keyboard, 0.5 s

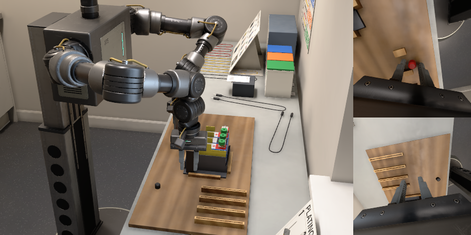R 33 821 1190, 0 100 0, -99 0 12, 31. L 8 975 1701, 0 100 0, -76 0 65, 34. Base. Camera 1009, 0 48 88, 100 1 0

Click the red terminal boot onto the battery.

L> f2 x34
